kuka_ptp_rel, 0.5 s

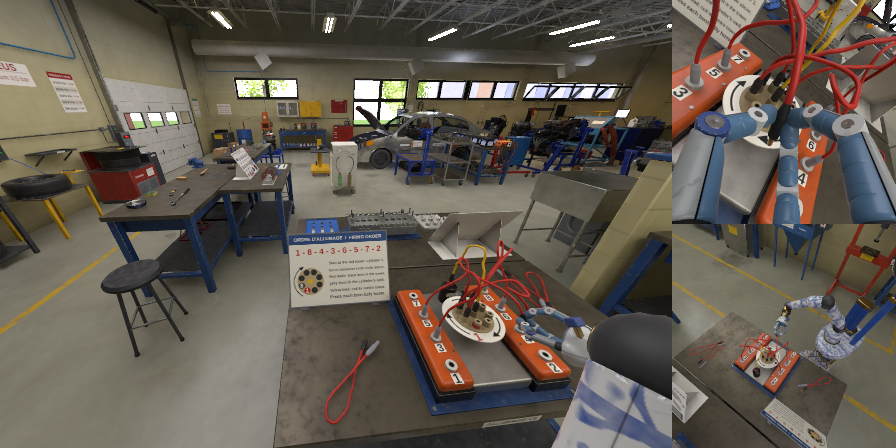R joints 25 32 -31 106 90 85 -44, 548 -209 258, 78 53 -32, 56 -83 2, 5, tips 0 -15 145, 9 6 142, -1 7 141. Torso joints 558. Base. Camera 28 174 752, 86 22 -46, 25 -97 0

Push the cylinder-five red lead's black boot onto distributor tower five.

PTP_REL {A1 -3.10, A2 8.30, A3 2.60, A4 -7.23, A5 6.35, A6 -3.77, A7 0.67}
GRIP(8.8)
